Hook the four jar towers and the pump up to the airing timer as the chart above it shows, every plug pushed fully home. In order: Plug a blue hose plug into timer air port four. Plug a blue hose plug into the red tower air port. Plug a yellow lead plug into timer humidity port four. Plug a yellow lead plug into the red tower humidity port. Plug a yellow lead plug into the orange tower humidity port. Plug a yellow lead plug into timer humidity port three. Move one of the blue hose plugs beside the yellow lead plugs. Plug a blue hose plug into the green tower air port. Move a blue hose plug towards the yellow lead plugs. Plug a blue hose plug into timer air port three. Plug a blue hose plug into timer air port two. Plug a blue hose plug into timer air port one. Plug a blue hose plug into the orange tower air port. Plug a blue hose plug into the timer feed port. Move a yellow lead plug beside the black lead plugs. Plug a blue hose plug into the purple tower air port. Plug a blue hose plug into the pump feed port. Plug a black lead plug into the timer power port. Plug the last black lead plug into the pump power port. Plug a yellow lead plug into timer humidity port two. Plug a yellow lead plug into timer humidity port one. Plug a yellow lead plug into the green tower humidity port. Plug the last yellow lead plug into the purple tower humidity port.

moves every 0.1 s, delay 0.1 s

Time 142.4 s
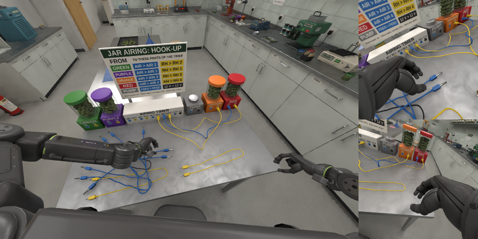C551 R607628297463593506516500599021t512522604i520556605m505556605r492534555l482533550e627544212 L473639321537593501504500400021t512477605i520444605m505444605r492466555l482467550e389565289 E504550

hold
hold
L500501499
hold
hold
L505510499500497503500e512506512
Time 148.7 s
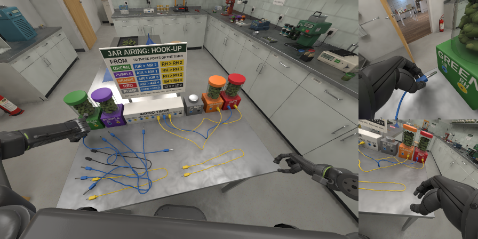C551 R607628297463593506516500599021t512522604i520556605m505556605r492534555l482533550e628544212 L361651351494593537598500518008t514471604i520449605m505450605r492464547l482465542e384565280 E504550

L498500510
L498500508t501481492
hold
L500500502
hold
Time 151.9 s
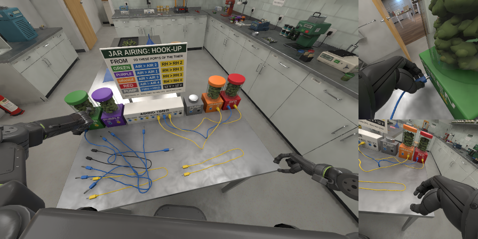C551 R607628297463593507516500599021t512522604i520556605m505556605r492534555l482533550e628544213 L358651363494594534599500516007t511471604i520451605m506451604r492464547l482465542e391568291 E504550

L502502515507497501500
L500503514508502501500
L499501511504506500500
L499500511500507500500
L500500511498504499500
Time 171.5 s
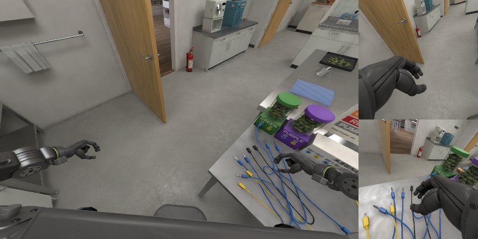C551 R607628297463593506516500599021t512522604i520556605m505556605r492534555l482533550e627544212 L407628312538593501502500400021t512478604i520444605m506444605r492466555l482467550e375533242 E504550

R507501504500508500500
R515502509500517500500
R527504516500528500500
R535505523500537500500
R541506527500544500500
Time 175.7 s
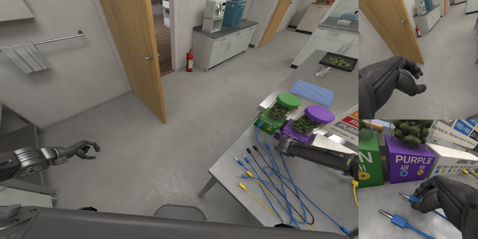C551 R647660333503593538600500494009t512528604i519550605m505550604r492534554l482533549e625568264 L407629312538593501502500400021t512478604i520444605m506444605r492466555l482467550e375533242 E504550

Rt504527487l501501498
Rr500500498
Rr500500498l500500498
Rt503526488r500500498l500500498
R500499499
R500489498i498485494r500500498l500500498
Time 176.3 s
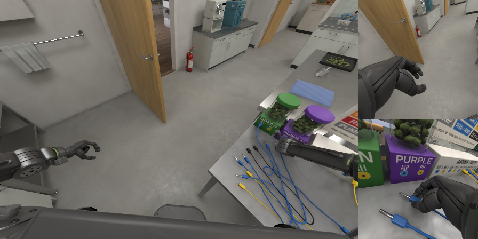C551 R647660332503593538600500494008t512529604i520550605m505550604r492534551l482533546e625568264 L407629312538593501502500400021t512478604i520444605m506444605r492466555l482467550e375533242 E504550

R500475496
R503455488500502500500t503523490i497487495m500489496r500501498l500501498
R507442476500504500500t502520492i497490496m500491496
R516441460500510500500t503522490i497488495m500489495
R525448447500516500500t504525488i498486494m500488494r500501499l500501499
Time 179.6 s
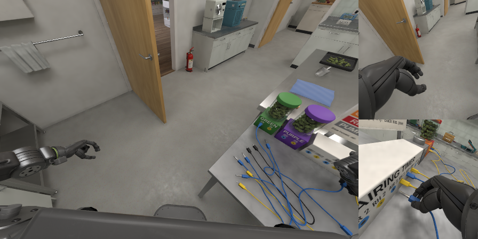C551 R691651284526594523567500425009t513529604i520550606m505550605r491536547l482535542e631561245 L407628312538593501502500400021t512478604i520444605m506444605r492466555l482467550e375532242 E504550

R504499503t501518493
hold
hold
hold
R502499501499499500500
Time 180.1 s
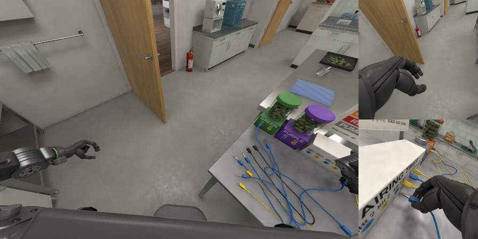C551 R693651286525594523567500426009t512529604i520550606m505550605r491536547l482535542e630562247 L407628312538593501502500400021t512478604i520444605m506444605r492466555l482467550e375532242 E504550

R504499503
R507499505
R508500507
R509499508
R509499508
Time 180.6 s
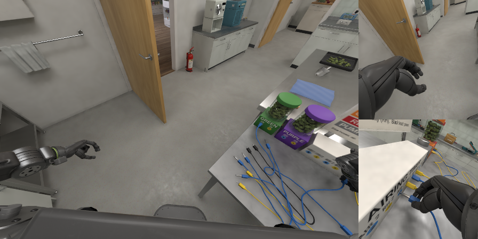C551 R695651287525594522567500426009t512529604i520550606m505550605r491536547l482535542e630564250 L407628312538593501502500400021t512478604i520444605m506444605r492466555l482467550e375532242 E504550

hold
R504499503t503521492i498488495m499490495
Rt504524490i498487494m499489494
Rt505526488i498485494m499488494
Ri498486494m500488494
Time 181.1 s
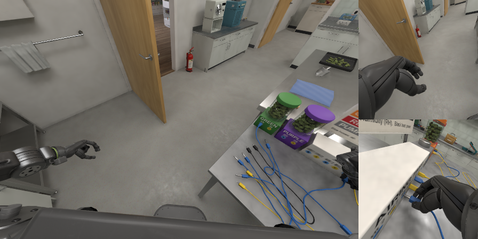C551 R697651289525594522567500426008t511529604i519549605m505550604r491536547l482535542e629565253 L407628312538593501502500400021t512478604i520444605m506444605r492466555l482467550e376532242 E504550

hold
Rt506531484i497484493m500486493
R502500504500503500500t508541473i497478488m498481488e497502510
R502501507501505500500t509542472i498477488m498480488e495503514
R503502507503503497500t509542471i498475487m498479487
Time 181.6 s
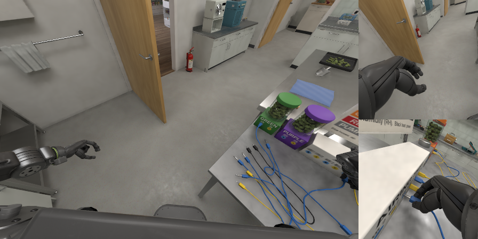C551 R697651290525594522566500425008t511529604i518549605m506550604r491536547l482535542e629566254 L407628312538593501502500400021t512478604i520444605m506444605r492466555l482467550e376532242 E504550

R504503505505499495500t509542471i497476487
R505501503503495497500
R506500503500493500500
R506499505497498504500
R505499508496503505500
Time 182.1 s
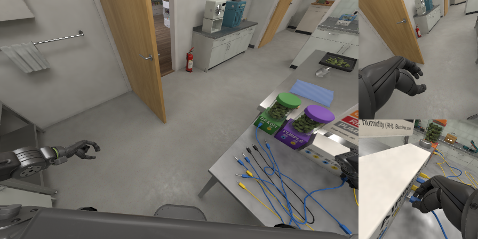C551 R699651291527593525568500427007t510529604i519549605m504549604r491536547l482535542e629566256 L408628313538593501502500400021t512478604i520444605m506444605r492466555l482467550e376533243 E504550

R505500510499507502500
R506502511502507498500t510543470m499479488
R507504510505503495500
R509504510505498494500
R509503508503494497500
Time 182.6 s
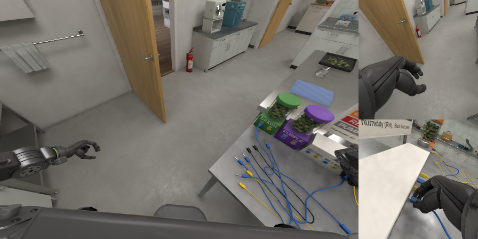C551 R700651293528593523563500422007t509530604i519549605m505550604r491536547l482535542e627569260 L408628313538593501502500400021t512478604i520444605m506444605r492466555l482467550e376533243 E504550

R507501506500493501500
R506501506499496502500
R505501507499500502500
R504502507500502501500
hold
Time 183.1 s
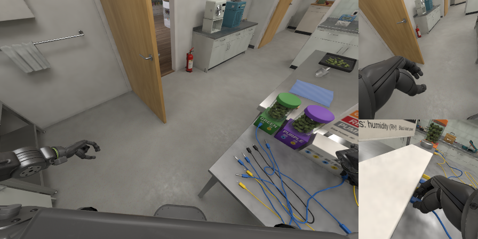C551 R702651294527593523565500424007t508529604i519549605m506549604r491536547l482535542e627570261 L408628313538593501502501400021t512478604i520444605m506444605r492466555l482467550e376533243 E504550

hold
hold
hold
R502501503t506525489i498488495m499489495 L516500505500501500500
R501499501t501500500i500499500m500499500 L531501509500502500500
R501499500t500499500i500501500m500501500 L553502516500504500500
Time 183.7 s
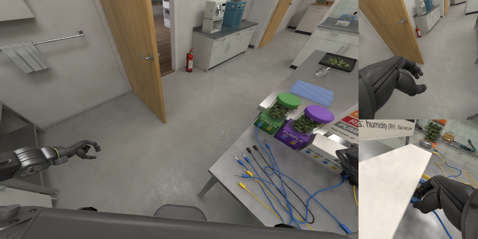C551 R701651293527593523564500423008t508529604i518549605m505550604r491536547l482535542e626570261 L409628313538593501501500400021t512478604i520444605m506444605r492466555l482467550e376533243 E504550

R500498500t501499500i501501500m500501500 L569503520500505500500
R496488497t501499500i501502500m500502500 L581502524500506501500
R491474492t501498500i501503500m500502500 L586502525500506501500
R479459482t500497500i500503500m500503500 L587501525501506501500
R466451473500497500500t501497500i500502500m500502500r500500501l500500501 L588502524501506500500
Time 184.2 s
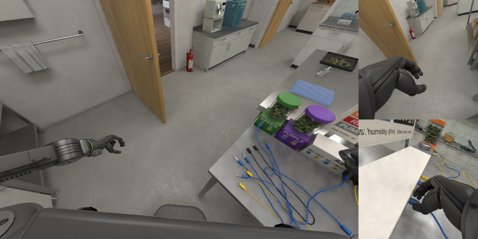C551 R699647291527593523565500424015t508526604i519552605m505553605r491536547l482535542e628566255 L437630320537593497494499400021t512478604i520444605m506444605r492466555l482467550e373551247 E504550

R450453473500486500500t503498500m500501500r500499503l500499503 L588501523501506500500
R439461479501473500500t503498500i501502500m500501500l501498505 L588502522501506499500
R435473491501462500500t503499500m500501500r500499505l500499503e493485421 L588502523501506499500
R435483501501455500500l501498503e490489436 L585503523501506499500
R437491507501452500500m500501500r500500503l501499502e489491448 L574502520
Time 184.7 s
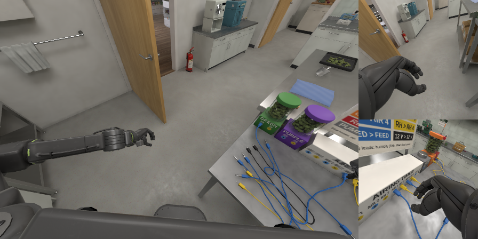C551 R679632284520593530583500444020t511523604i520555605m505555605r491535551l482534547e631553225 L472631330537593494486500401021t512478604i520444605m506444605r492466555l482467550e383569277 E504550

R438495510501451500500l501499502e488490455 L559501515500504500500
R438496509501450501500r500500502 L537500508
R438496509501450501500l500500501 L518500503
R438495509501450501500l500500501
R437495510501450501500r500500501
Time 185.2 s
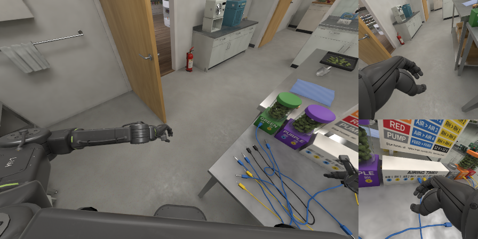C551 R655630288498593536600500507021t512523604i520556605m505556605r491534554l482532549e626550208 L490631334537593493481500402021t512478604i520444605m506444605r492466555l482467550e397578293 E504550

R438495511501450501500 L499500500
R439496511501450501500
R439496511501449501500
R439496511501449501500
R438496511501450501500
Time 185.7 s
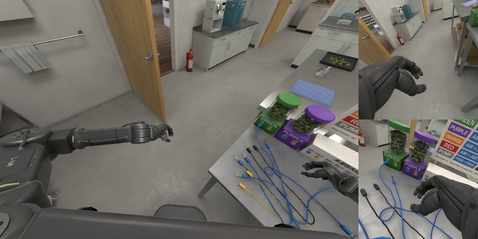C551 R631629293476593527574500568021t512523604i520556605m505556605r491534555l482532550e625544205 L491631335537593493481500402021t512478604i520444605m506444605r492466555l482467550e398578294 E504550

R439496512501451501500
R445497511501457501500
R454498509500464501500
R468498505500476502500
hold
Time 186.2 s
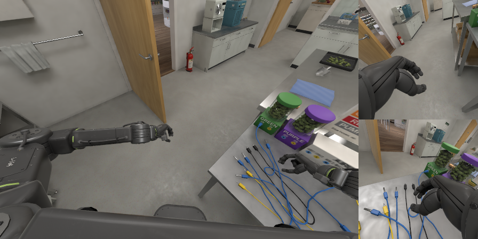C551 R611628297465593509524500597021t512523604i520556605m505556605r491534555l482532550e628535218 L490631334537593493481500402021t512478604i520444605m506444605r492466555l482467550e398578294 E504550

hold
hold
hold
hold
hold
hold
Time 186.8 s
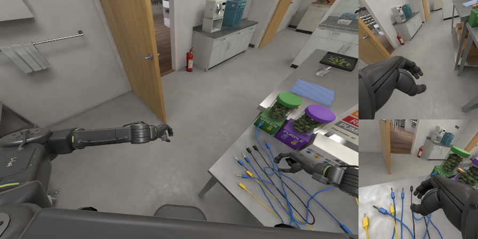C551 R607628297463593506516500599021t512523604i520556605m505556605r491534555l482532550e628532223 L490631334537593493481500402021t512478604i520444605m506444605r492466555l482467550e398578294 E504550

hold
R498499499
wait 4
B500496496
B499489488
B497480479
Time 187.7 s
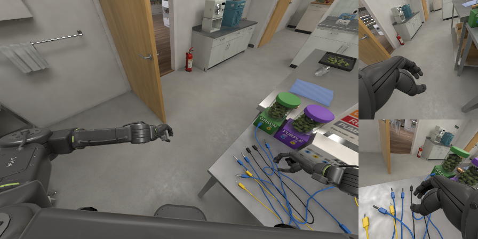C551 R608627297463593506516500599021t512523604i520556605m505556605r491534555l482532550e629532223 L491631334537593493481500402021t512478604i520444605m506444605r492466555l482467550e398578293 E504550

B496472470
B495464462
B493457454
B492451448
B491446442
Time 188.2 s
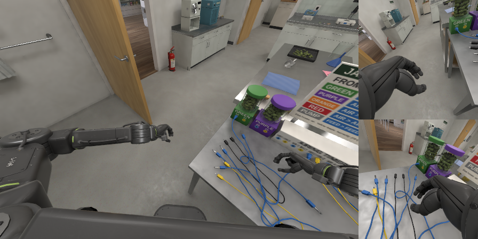C551 R607627297463593506516500599021t512523604i520556605m505556605r491534555l482532550e626532225 L491632334537593493481500402021t512478604i520444605m506444605r492466555l482467550e394578291 E504550

B490441438
B489438434
B489436431
R500500498 B489434429
B489434430
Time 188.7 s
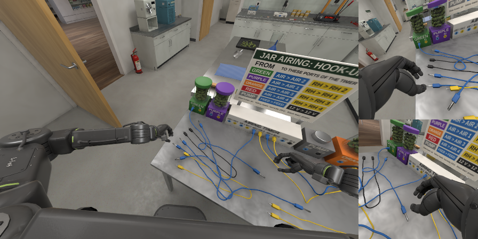C551 R607627297463593506516500599021t512523604i520556605m505556605r491534555l482532550e624532226 L490631334537593493481500402021t512478604i520444605m506444605r492466555l482467550e392578291 E504550

B488435431
B489438433
B490441436
B491445441
B491449447
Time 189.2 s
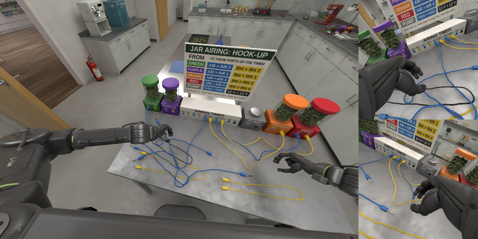C551 R607628297463593506516500599021t512523604i520556605m505556605r491534555l482532550e624532226 L490631334537593493481500402021t512478604i520444605m506444605r492466555l482467550e392578292 E504550

B493456453
B495463460
B496470468
B497478477
B498487486
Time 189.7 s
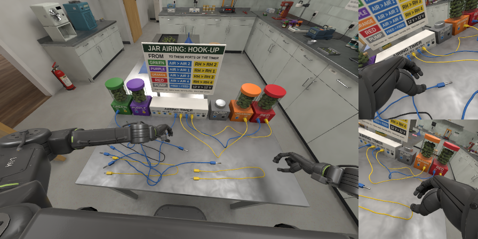C551 R606628298463593506516500599021t512523604i520556605m505556605r491534555l482532550e626532224 L490631334537593493481500402021t512478604i520444605m506444605r492466555l482467550e394578293 E504550

hold
hold
hold
hold
hold
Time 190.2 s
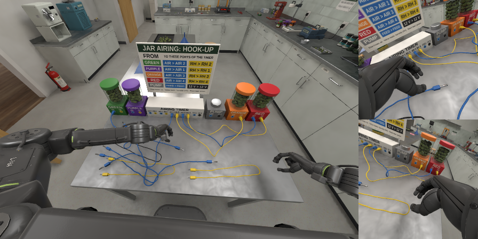C551 R607627297463593506516500599021t512523604i520556605m505556605r491534555l482532550e629532222 L491632334537593493481500402021t512478604i520444605m506444605r492466555l482467550e398578293 E504550

hold
hold
hold
L499502500500501500500
L502512502500505500500
